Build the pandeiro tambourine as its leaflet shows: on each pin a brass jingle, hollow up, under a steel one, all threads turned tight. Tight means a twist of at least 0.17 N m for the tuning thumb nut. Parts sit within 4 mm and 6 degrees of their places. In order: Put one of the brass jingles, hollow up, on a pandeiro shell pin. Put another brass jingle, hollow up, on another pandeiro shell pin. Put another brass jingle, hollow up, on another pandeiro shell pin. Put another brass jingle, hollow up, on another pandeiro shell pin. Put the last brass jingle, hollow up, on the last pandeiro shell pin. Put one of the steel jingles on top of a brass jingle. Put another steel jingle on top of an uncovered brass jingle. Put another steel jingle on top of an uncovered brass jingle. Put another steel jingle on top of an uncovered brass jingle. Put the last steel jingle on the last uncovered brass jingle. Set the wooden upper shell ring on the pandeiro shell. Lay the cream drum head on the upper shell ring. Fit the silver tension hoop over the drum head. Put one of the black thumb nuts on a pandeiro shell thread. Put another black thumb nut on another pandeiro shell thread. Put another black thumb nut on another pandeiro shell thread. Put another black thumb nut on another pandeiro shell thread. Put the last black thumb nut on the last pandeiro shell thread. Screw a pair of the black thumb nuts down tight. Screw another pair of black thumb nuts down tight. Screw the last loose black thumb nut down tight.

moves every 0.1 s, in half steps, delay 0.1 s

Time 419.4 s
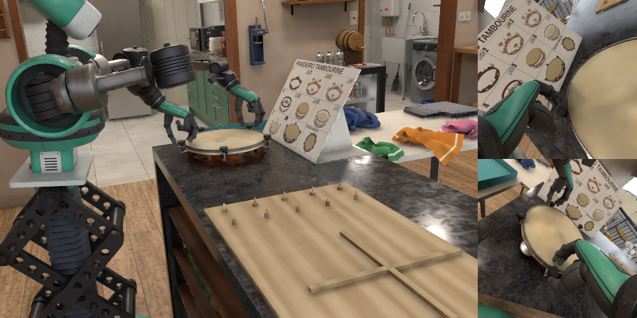C518 R450601606503600500595497530034t515522624i524571625m506572626r490541562l478539556e461534523 L506600649503600499405503530035t515478624i524429625m507428626r490460563l478460557e404543688

R502502496502410501500r500500502l500500502e497506407 L499504497500410500500r500500502
R504498497502408501500r500500502 L503498499502406501500
R502500496499406502500r500500502l500500502e488492430 L501500498502404501500l501501501
R501500498499412502500 L500500500502410501500
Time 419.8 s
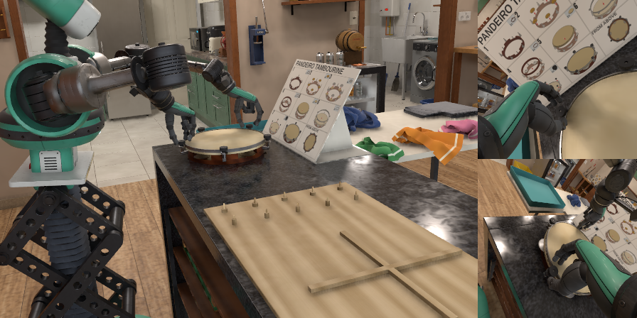C518 R450601606502600502557497582035t515522624i524571625m506572626r490541564l478539558e460533505 L505599648503600500406503467035t515478624i524429625m507428626r490460566l478460559e408541685

R503498499502424501500r500499501 L500500500502420501500
R502498501502430501500 L500502500501426503500e554498448
R502498501501430503500e506538494 L498502499501428503500
R502498501501428503500e511578501 L498500499501428503500
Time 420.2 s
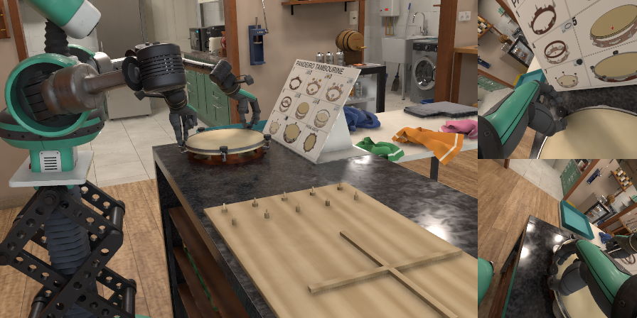C518 R449601605501600502500498600035t515522624i524571625m506572626r490540566l479539560e459532499 L506599648503600502442504419035t515478624i524429625m507428626r490460566l479461560e419541675

R501500498501426503500e511592517 L499502497501426503500
R501500498499416502500 L499500497501416503500
R498502499499404502500 L498502499501404503500e552516410
R497500501500408500500 L498500499499408502500
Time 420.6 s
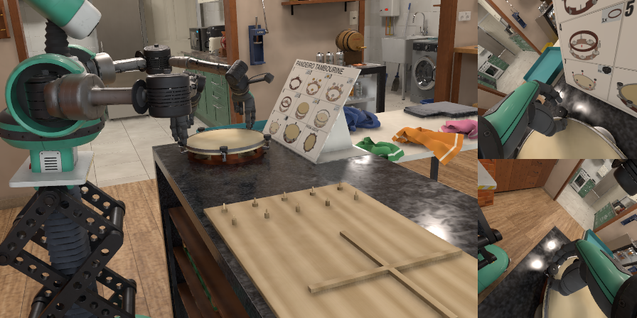C518 R450601605499600502447497584035t515522624i524572625m506572626r490540566l479539560e461548502 L506599648501600503495504400035t515478624i524429625m507428626r490460566l479461560e430543662

R499500502500420500500 L498500499499420502500
R497500501500430500500 L496502500501430503500e530504409
R497498501500454500500 L496500498502454501500
R500498500498482499500 L501494498501482498500
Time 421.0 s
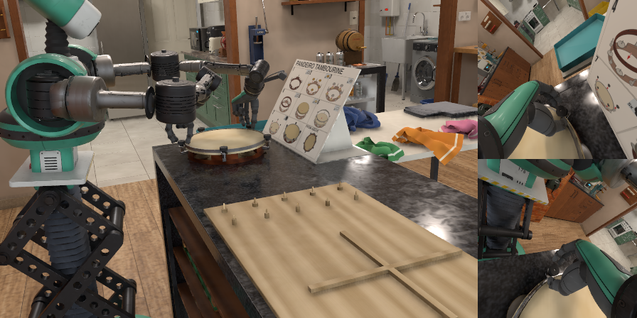C518 R449601605496600502408496538035t515522624i524572625m506572626r490540566l479539560e462553517 L505600648497600503554504416035t515478624i524429625m507428626r490460566l479461560e438545643

R500500500498496499500
R500500500
Rt500501500i500498500m500498500 Lt500498500i499501500m500502500
R501502498t500506500i500493500m500492500 Lt500493500i499507500m500508500
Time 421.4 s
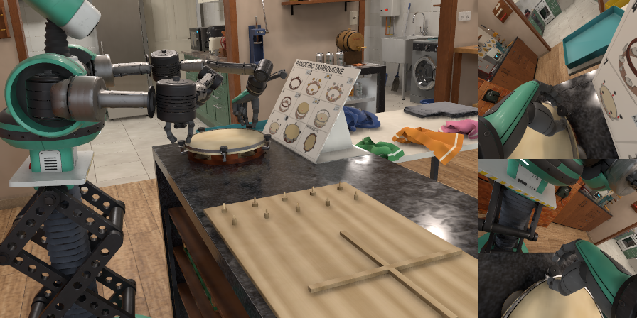C518 R449600605496600501405496530035t515522624i524572625m506572626r490540566l479539560e462553520 L505599648498600503561504421035t515478624i524429625m507428626r490460566l479461560e439545639

R501504498t500511500i500489500m500489500 L496502498t500494500i500506500m500506500
R498504499t500504500i499498500m500498499 L496504498t500495499i500503500m500503499r500500499l500499499
R500502500500504500500t500508498i499496499m500496498r500500498l500500498 L498502499500502500500t500498500i500502500m500503500r499500500l500499500
R500500500500516500500t501512496i499496498m500495497r500500497l501500497 L500500500500516500500t500497500i500505500m500505500r500500501
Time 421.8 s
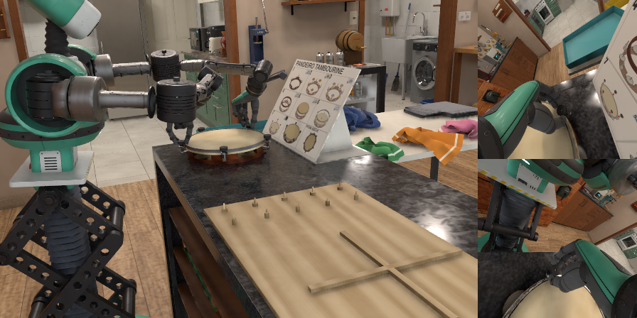C518 R449601605497600501405496530019t515529624i524563626m506564626r490540566l479539560e462554520 L505600648498600503561504421023t515472624i524434625m507434625r490460566l479461559e438545640

R500500500500530500500m500494498r500500497 L500498500500532500500t500502500r500500501
R500498500500544500500i500495499m500493498r500500497l501501497e501492457 L499498502500558500500t500498499i500501499m500501499e478470565
R500498500500556500500r500500497 L499498502500584500500t500492498i499503498m500501498r500500498l500500498
R500498500500562500500r500500497l500500498 L499500502500598500500t501487497i499505498m499504498r500500497
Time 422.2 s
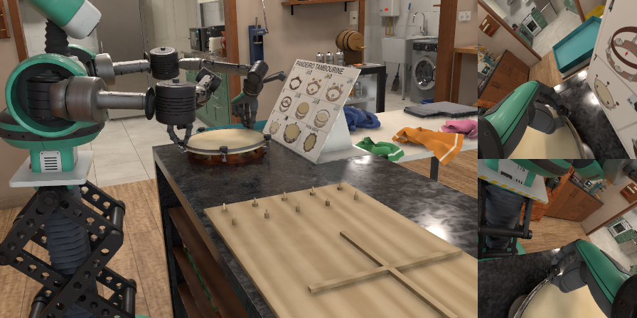C518 R450601605497600501413497549017t515532623i523562625m506565625r490540562l479539556e462553514 L505600648499600504539504408019t515472624i524437626m507439625r490460566l479460560e436542649

R502498501500562500500t501510497m499492497r500500497l500500498e495482447 L498500499499602502500i499506498m499504498r500500497l501500497e449470588
R502500501500564500500l500500498 L500498500499604502500t500488496i499507498m500505498r500500497
R502498501501564498500r500501497l500501498 L499500502498604499500t500488497i499508498r500500497l501500498
R504498500501564498500e492462464 L500500500498606499500t500489497i499509498r500500497l500500498e431490580
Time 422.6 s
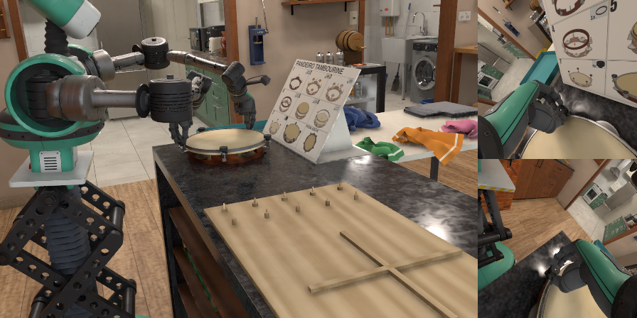C518 R449601605498600502444497583016t516532623i524562625m506564625r490540559l479540553e461550503 L505600648501600504466504406016t516469624i524436625m506439624r490460563l479460557e425536667

R504500502501564498500 L500498500500606500500r500500497l500500498
R504498502503564499500i499495498r499501499l500501499 L500498500500606500500r500500497l500500498
R504498500503564499500 L500500500497604501500e439510549
R504498500500560500500 L498500499497598501500m499506498r500499497l500499498
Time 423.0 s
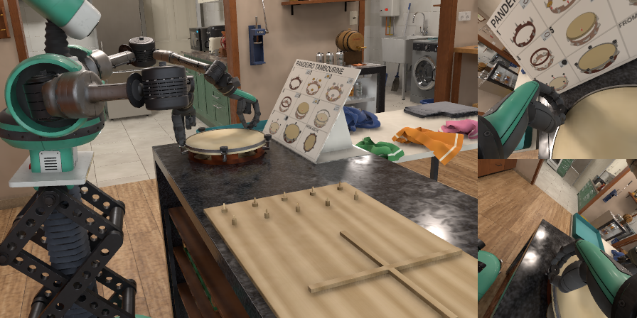C518 R449601606499600503488497599016t517531623i524562625m506563625r490541557l478541552e460542497 L505600649502600502410503457016t516468624i524435626m507438624r490460560l479460554e411536682

R504498500500552500500t498512497m500494498r500502499 L498500499498586499500
R504498502501548498500 L501500498498580499500
R505498503499548497500 L503498499498576499500t501491497i498510497m500507497r499499499l500499499
R505498503499548497500 L503498499498576499500
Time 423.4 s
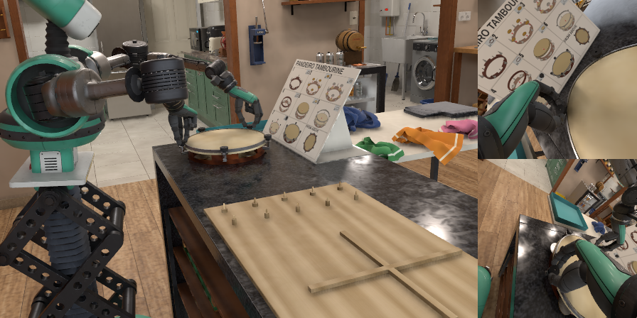C518 R449601606500600504528497596016t516530624i524561624m506563625r490543556l478542551e460539498 L505600649503600500403503523016t514468624i524435626m505438625r490459557l479459552e404539687

R505498503501548498500e507498533 L502498501498578499500e523554487
R504498500501554498500i499498499m500495498 L502498501497588501500r500498499
R504498502498558499500 L502500501497596501500
R504500502498558499500 L503500499497594501500
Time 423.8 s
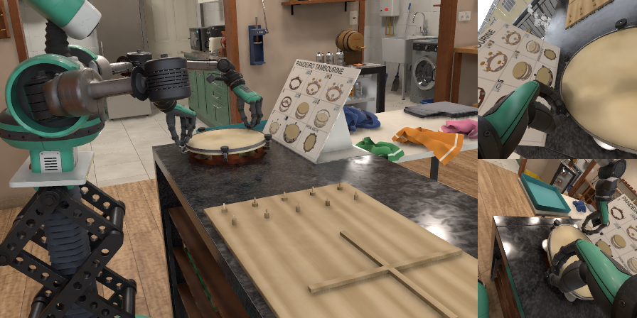C518 R450601606502600503561497580017t515530624i524560624m506563625r490543556l478542551e461539504 L506600649502600498432503573016t514469624i523436625m506439624r490458556l478458551e409548684

R504498502498554499500 L502500501500588500500t502488497i499507498m500504499
R502498501499538497500e502496542 L500498500500562500500
L498498499500528500500
Lt501488497
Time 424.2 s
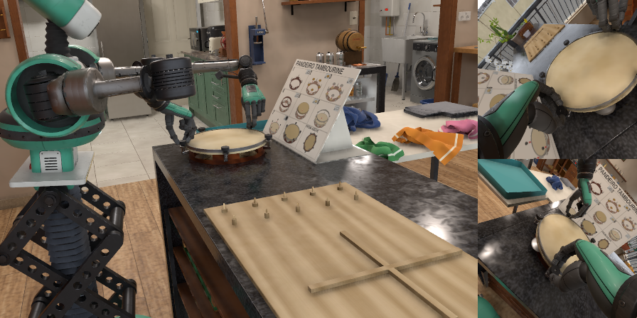C518 R450601606502600502585497553017t514530624i523561624m507563625r490543556l478542551e462540515 L506600649500600496486504599016t515470624i523437625m506440624r490457556l478458551e424551670

hold
Rt502512497i500498500 Lt502489497i499506498
R503496499t501505499i500499500m500497499 L500496500t501495499i500503499m500502499
R503494499t500499500i500501500m500501500 L500494500t501500500i500499500m500499500
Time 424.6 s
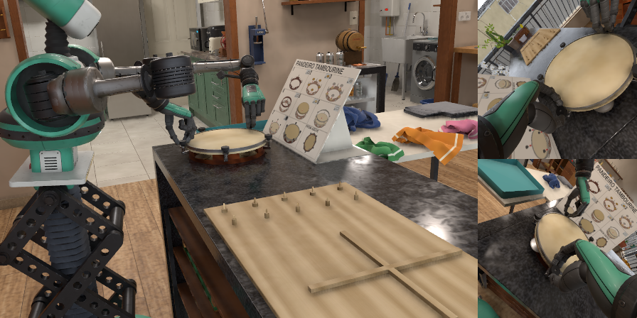C518 R450601606503600502586496551017t514530624i523561624m507563625r490543556l478542551e462539515 L506600649500600495490505599016t514470624i523437625m506440624r490457556l478458551e425551669

R500494500500488500500 L498494499502488501500t500501500
R500496500500472500500t500499500i500502500m500502500 L498494499502470501500t500501500i500498500m500498500
R501498498498456499500t500499500i500503500m500503500 L497498501502442501500t500502500i500497500m500497500
R501498498498444499500t500497500i500504500m500504500 L498500499501414498500t500504500i500496500m500496500e423488578
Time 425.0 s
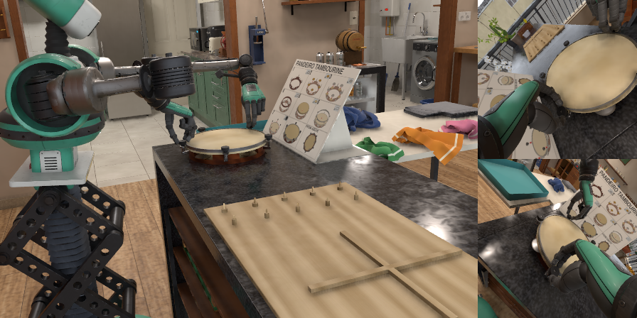C518 R450601606503600502580496560021t515528624i523562624m507564625r490543556l478542551e462539512 L506599649500600496480503598020t514472624i523436625m506439624r490457556l478458551e422551672

R501498498500440500500t499494500i500506501m500506500r500498504l500499501e492494448 L496500498499404497500t501507500i500494500m500492500r500502504l500501502
R499500497500442500500t499494500i500506501r500499503l501497503 L495498497498408499500t501505500m500492501r500501503l501502505
R499500497500446500500t500496500i500505501r500498507l501498505 L496498498498412499500m501494501r500502507l500501504
R502500496500450500500t501499500r500500504l500499503 L497500496498416499500r500500504
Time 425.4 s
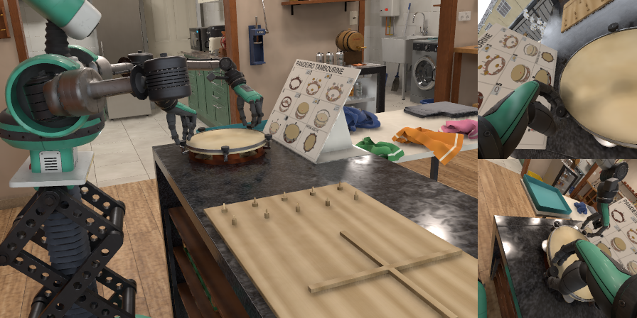C518 R450600606502600503549497587032t514522624i523568625m507570625r490542559l478540553e461538502 L506599649502600498424502565033t515478624i523430625m506431625r490458559l478460554e407547686

R501500498500452500500t501501500i500502500r500500504l500500502 L497500496498420499500i500499500r500500504l500500502
R500500500500450500500r500500502l500500502 L499500497500418500500r500500502
R501500498499448502500r500500502e498498492 L499500497502414501500r500500502
R501500498499444502500r500500502 L499500497502408501500r500500502l500500502
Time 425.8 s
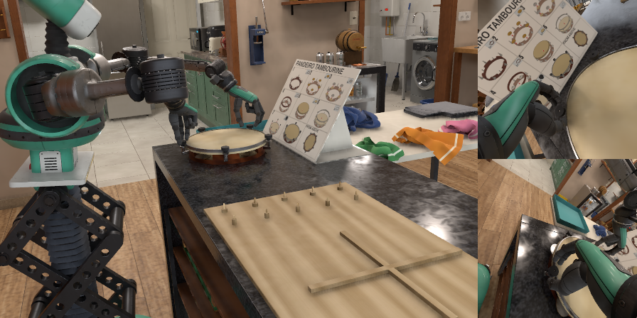C518 R450601606501600503514497599035t515522624i523571625m507571625r490541564l478539557e460539498 L505599648503600499401503510035t515478624i523428625m507428625r490459564l478460557e404543688

R501498498500440500500l501500502 L501498498500400500500
R498500499500436500500r500499501 L500500500502394501500r500501501
R498500499502436501500r500499501 L500500500502392501500r500501501
R500500500502436501500 L501500498502394501500l501501501e575496427
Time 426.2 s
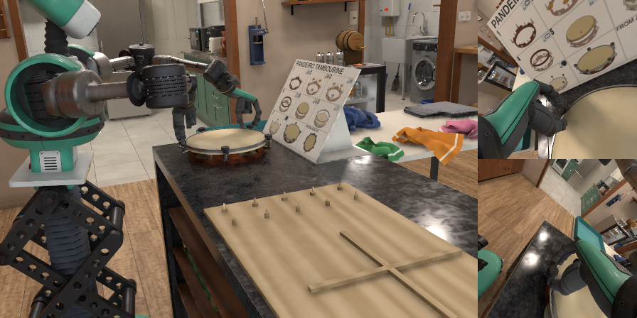C518 R450600606499600503471497596035t515522624i523572625m507571625r490541566l479539559e460543499 L505599648503600501419503441035t515479624i523428625m507428625r490459566l478460559e413541681

R500500500500436500500 L499500497501394503500
R498500499498436499500 L498498499501392503500
R498500499500436500500e507514554 L496500498501392503500
R498500499500438500500 L497502496500398504500e555508400
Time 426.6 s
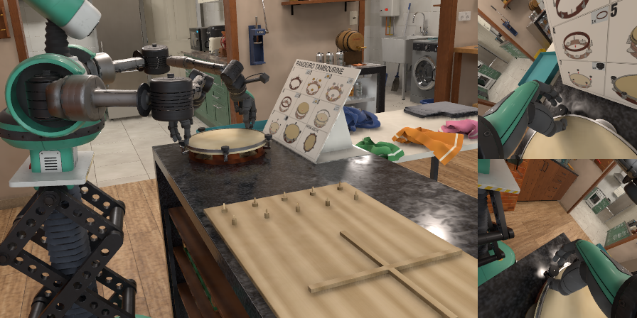C518 R450600605498600502430497571035t515522624i523572625m507571625r490540566l479539559e462550507 L505599648502600503485503401035t515479624i523428625m507428625r490460566l479461560e428542665

R500500500500446500500 L497502496500410504500e545500402
R497498501500452500500 L497496496501420503500e534502405
R497500501498464499500 L496498498502442501500
L498498499500472500500
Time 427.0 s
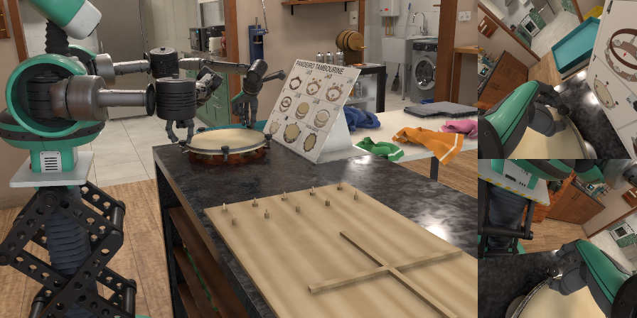C518 R450600605496600502407496537035t515522624i523572625m507571625r490540566l479539559e462552517 L505599648498600503551503414035t515479624i523428625m507428625r490460566l479461560e437544645

hold
hold
R500500500500500500500
hold
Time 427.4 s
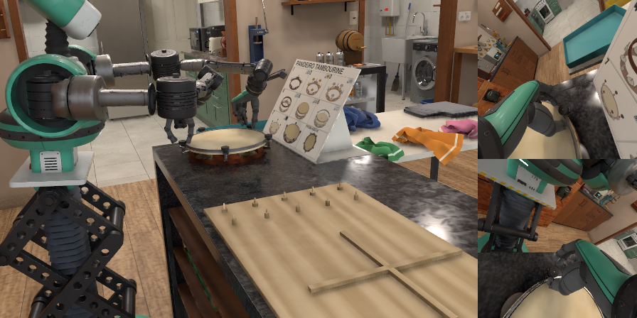C518 R450601605497600501405497530035t515522624i523572625m507571625r490540566l479539559e462552520 L505599648498600502561503421035t515479624i523428625m507428625r490460566l479461560e438545640

hold
R502502496t500506500i500495500m499495500 L501504503t500494500i500505500m500506500
R505504496t500511500i500490500m499489500 L504508505t500489500i500510500m500511500
R504504497t500512500i500489500m500488500 Lt500488500i500511500m500512500
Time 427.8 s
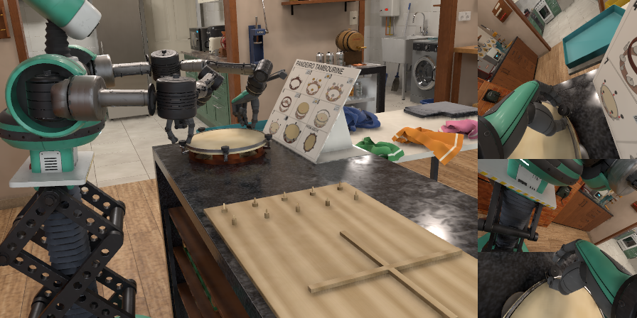C518 R450601605496600501405496530029t515525624i523569625m506569625r490540566l479539559e462552520 L505600648498600502561503421030t515476624i523431625m507431626r490460566l479461560e438545640

Rt500504499i500499499m500499499 Lt500497499i500501500m500502499
Rt501514495i499496498m500494496r500500498l500500499 Lt502487496i499505498m499504497r500500498l500500498
Rt503527489i498490496m499487493r500500497l500500497 Lt503475490i498512495m499510494r500500497
Rt504531486i498486495m499484493 Lt504468486i498516494m499514493l501500497
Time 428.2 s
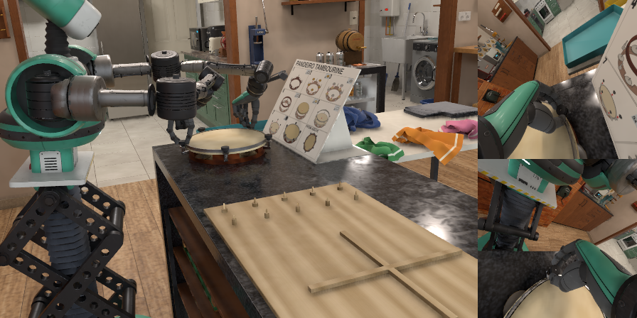C518 R450601605497600501405496530017t515532624i523562624m506565625r490540565l479539559e462552520 L505600648498600502561503421018t515469624i523435625m506438624r490460565l479461559e439546639

R498498499500504500500t503529487m499484493r500500497l501500497 L500498500500504500500i498516494m500512494r500500497
R499498502500518500500t502523491i499490497m500486495r500500497 L497498501500520500500t503469487i497517494m500514494r500500497l501499497e494482528
R499498502500534500500t501519493i499492498m500488496l501501498 L499498502501538498500t503470487r500500497
R500498500501546498500m500487495r500500497l500501498 L499498502500562500500r500500497l500500498
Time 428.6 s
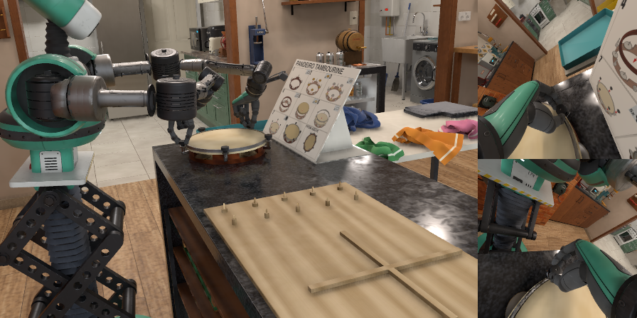C518 R451601605496600501408496539015t516533623i523562624m506564625r490540561l479539555e462552518 L505600648498600503553504415015t515468624i524436625m506439624r490460562l479460555e438544641

R500498500501550498500l500500498 L499498502500582500500r500500497l500500498
R500498500500552500500t501523491i499490496m499486494r500501497l500500498e497486452 L499498502500594500500t503472489i498516495m499512495l500500498e458462589
R500498500500554500500t501527489i499488496m499484493l500501498 L500498500500596500500t504469486i498518494m499513494r500499498l500499498
R500498500500554500500t502530487i498487495m499482492r500501498 L500498500498596499500
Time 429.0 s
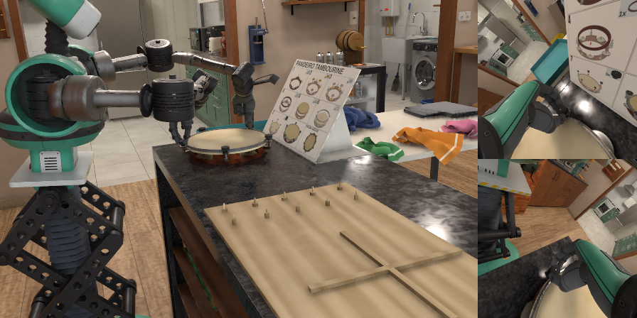C518 R450601605498600502428497570015t516533623i523561624m506564625r490541558l479540553e462551509 L506600649500600504493504400015t515468624i524436625m506439624r490460558l479460553e431538658

R500498500502552501500 L498498499498596499500t503470486r500499498l500499499
R500498500502552501500t502531487i498486495m499481492r499501499l500501499e493470467 L498498499500596500500r499499499l500499499e438490571
R500498500501548498500t501524491i499489497m499485494r499501499 L498498499500590500500
R500498500501530498500t500521492i499491497m500486494 L498498499498556499500
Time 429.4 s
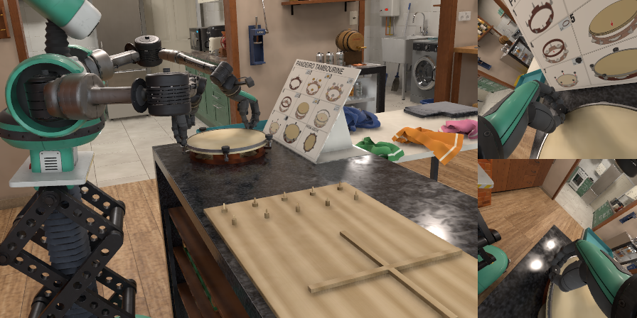C518 R450601605498600503460497592014t516533624i524561624m506564625r490542557l478541551e461546500 L506600649502600503430504429015t515467623i525436625m506439625r490459557l478459551e419535674

R500498500500512500500r500501499 L499498497498520499500t503471487i496519493m499514493r500498499
Rt501524491i498490497m500485494
Rt501527489i498489496m499484493
Rt502530487i498487495m498482492
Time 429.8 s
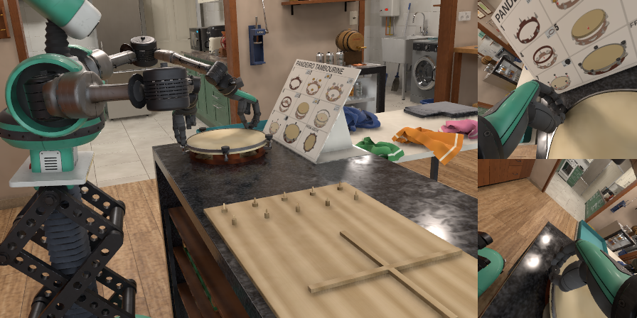C518 R450601605499600503469497595015t516532624i524561625m507564625r490542556l478542551e460543499 L506600649503600503419504442015t516467623i523435626m505439624r490457556l478459551e414535679

Rt502532485i497486494m498481491
R503500499500504500500t502532486 L500498500499502502500
R503500499500522500500 L500498500499522502500t501471487i498520492
R502500501500542500500 L500498500499542502500e475500520
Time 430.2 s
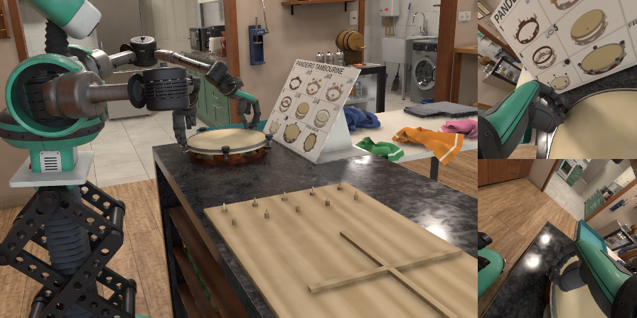C518 R450601605499600503472496596014t516533624i523560624m505563625r490543556l478542551e460543498 L506600649503600502417504445015t516467623i523435626m505439624r490457556l478459551e414535679

R502500501498552499500 L498498499498552499500
R502498501500550500500 L498498499498550499500t503472488i497524491m501511496
R502498501501532498500 L499498497500530500500
Li496527490
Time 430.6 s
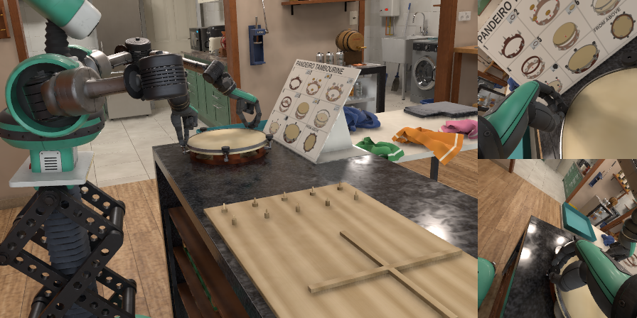C518 R450601606500600503506497600014t516532624i523560624m504563625r490543556l478542551e459537497 L506600650504600501403504476010t514463622i525433626m506444623r490457556l478459551e408536684

L498498495497502501500
Lt503474488i492528489
Lt504476489i490529488m499507497
Rt500525490i499490496m501487494 Lt504484494i496520494m499504498
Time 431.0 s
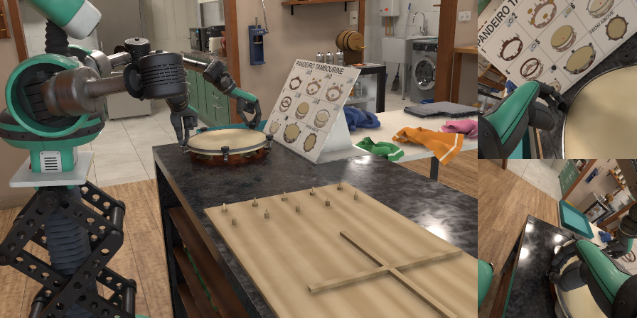C518 R450601605500600503508497600014t516532624i523560624m504563625r490543556l478542551e459536497 L506600649504600501402504478003t512459622i520432626m506450621r490457556l478459551e407536685

Rt500509498i500497499m501495499 L499502497t501495498i507509498m500501499
Rt500499500i500501500m499500500 Lt499503501i507500500m501500500
Rt500499500i499502500m499501500 Lt498505501i505498500m500499500
Rt500499499i499502500m499502499 Lt498506501i502498499m500499499
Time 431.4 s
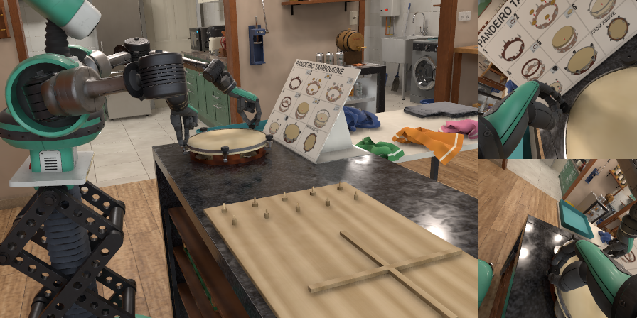C518 R450601606500600503509497600018t516529625i523561624m505563626r490543556l478542551e459536498 L506599650505600501402505478002t513457621i527432626m506448622r490457556l478459551e407536685

Rt499499500i500502500m500503500 Lt499505501i501498500m500498500
Rt499494499i500506500m500506500r500499501l500499501 Lt500504501i501499500m501499500
Rt499490500i501512501m501508501r500497503 Lt500502500i501500500m501499500
Rt499493500i501510501m501506500r500498506l501498505
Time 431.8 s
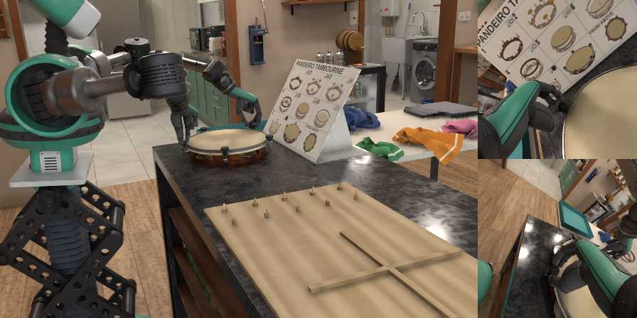C518 R450601606501600503508497600026t516526624i523566624m504568625r490542557l478541551e459536498 L506600649504600501402504479010t512463622i530429626m506447621r490457556l478459551e407536685

Ri501504501m501503500l501499504 Lm500498501
Rm501501500l501498504
Ri500499500m501500500r500500502l500499504
Rr500500502l500500504
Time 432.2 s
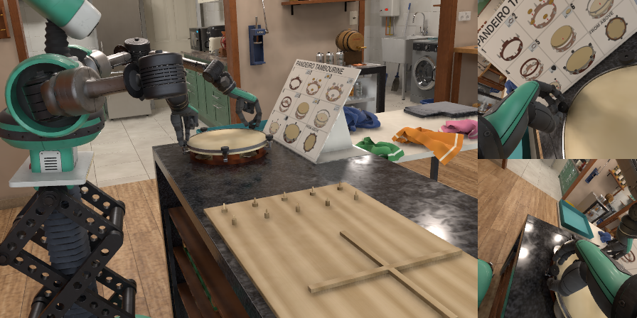C518 R450601606501600503508497600038t515520624i524573626m506573626r490540562l479539556e459536498 L506600649504600501402504478010t512463622i530430626m506447621r490457556l478459551e407536685

Rr500500502
Rr500500502
Rr500500502 Lm500498502
R500496500 L501500498
R500482500e497482496 L501486498
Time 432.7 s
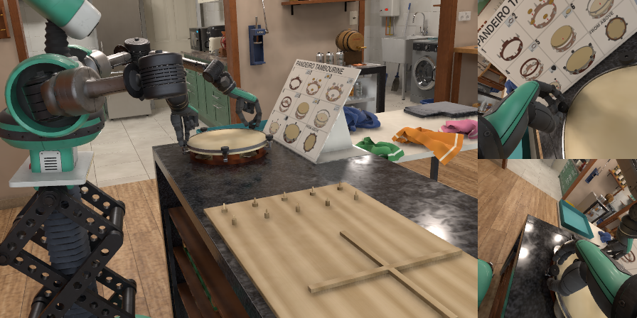C518 R450601606501600503508497600038t515520624i524573626m506573625r490540565l478539560e459536498 L506600649504600501402504478010t512463622i530430626m506447621r490457556l478459551e407536685

R498466499 L501472498m501497502
R498460499 L500462500i499501500
R498464499 L497466501t501503502i496504500m500495501r500500503l501502503
R500478500 L500478500t502505502i495506499m500494501r500501504l500502505e501488498
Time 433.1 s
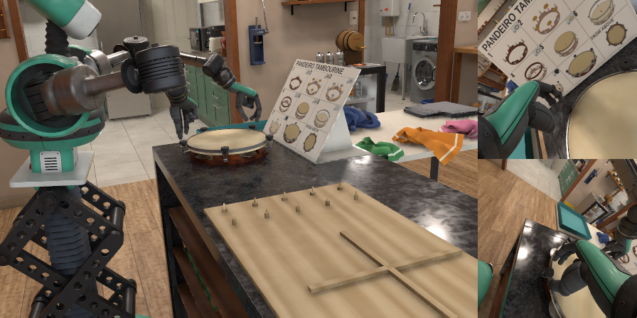C518 R450594606501600503509497600038t515520624i524573626m506573625r490540566l478539560e459533497 L506594649504600500402504478012t512463622i529430626m507444623r490457556l478459551e406535685

R500492500 Lm500495502r500502507l500501504e504492497
Lt502503501m500497501r500501504l500500502
Lt501502501i499501500r500500503l500500502
Li499501500r500500502
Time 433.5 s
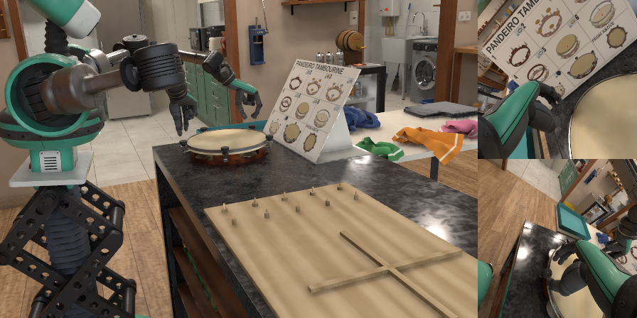C518 R450593605501600503508497600038t515520624i524573626m506573625r490540566l478539560e458531497 L506593649504600500402504478017t514468624i525436625m507438625r490459563l478460556e406533685

Lr500500502
R500498500500496500500 L500498500500492500500t500506500i499495500m500493501l501500502
R500500500500490500500 L500500500500478500500t500510500i500491500m500490501r500501501
R500500500500480500500 L501502498502460501500r500501501
R502500501500472500500 L502502496502442501500r500501501l500500501e536484467
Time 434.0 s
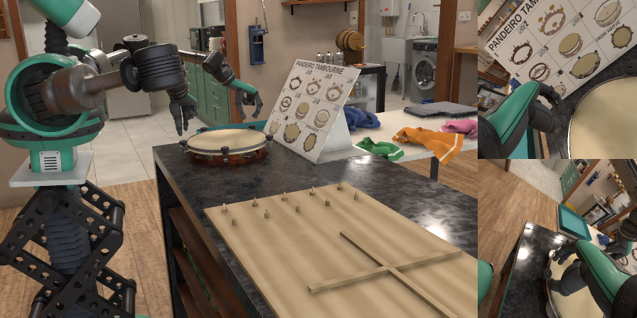C518 R450593606501600503505497600038t515520624i524573626m506573625r490540566l478539560e458532497 L506592649504600500404504471028t514474624i524432625m507432625r490459565l479461558e407533684

R502502501500464500500 L502502496500428500500
R502502501499456502500 L502500496500422500500
R502502501499450502500 L504500497502420501500
R501502503500448500500 L503502499502418501500e559500434
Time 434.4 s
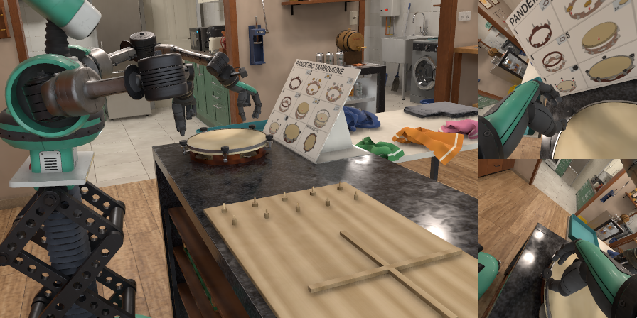C518 R451593606500600503479497598038t515520624i524573626m506573625r490540566l479539560e460537498 L506593648503600502430503429037t514479624i524427625m507428626r490460566l478461559e416531676

R501502503500448500500 L502502496502418501500
R501502503500448500500e508524536 L502500496502420501500
R502502501500450500500 L502502496502420501500
R501502503500450500500 L504500497500420500500
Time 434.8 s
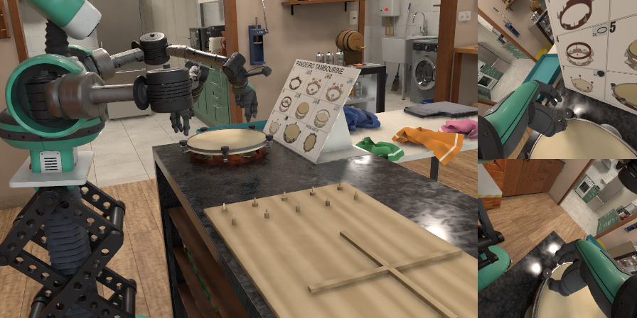C518 R451594606498600502443497582038t515520624i524573626m506573625r490540566l479539560e462545504 L507593648501600503483503402037t514479624i524427625m507428626r490460566l478461559e428533662

R501502503500454500500 L502502496500422500500
R501500503500462500500 L503502499500426500500
R500500500500472500500e502500526 L501502498500438500500
R500500500500480500500 L501500498502454501500
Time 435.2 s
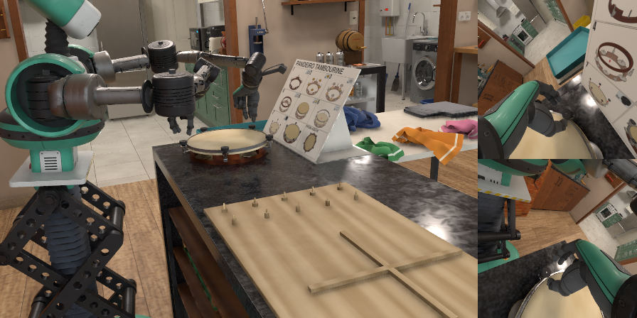C518 R451594607497600502419496559038t515520624i524573626m506573625r490540566l478539560e462548512 L507594647499600503540503408037t514479624i524427625m507428626r490460566l478461559e437539645

R500500500500488500500 L500500500502474501500
L500498500500490500500
hold
R499500502 L499500502
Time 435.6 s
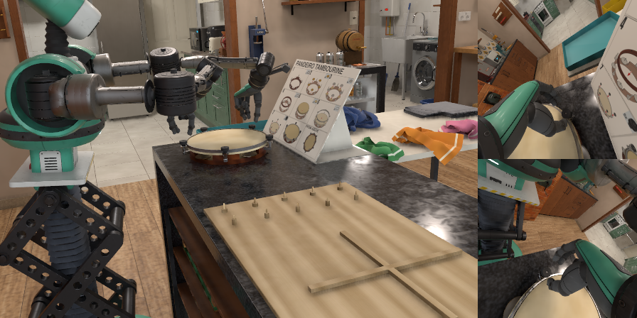C518 R451594607496600502414496551038t515520624i524573626m506573625r490540566l478539560e463548515 L507594647498600503560504420037t514479624i524427625m507428626r490460566l478461559e439543634

L499500502
hold
hold
hold
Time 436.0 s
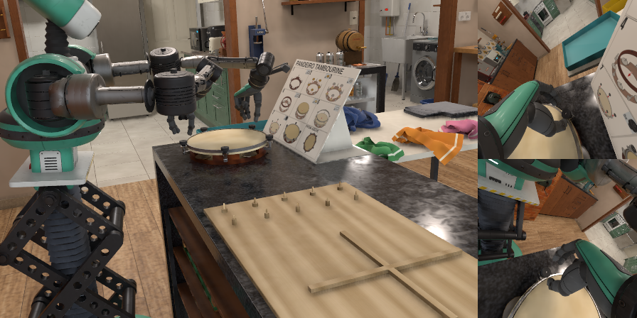C518 R451594607497600502414496551038t515520624i524573626m506573625r490540566l478539560e463548515 L507594647498600503560504420037t514479624i524427625m507428626r490460566l478461559e439543634

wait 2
R498512495 L499510497
R497524489 L498520495
R499530490 L498524495
R498526495 L499520497
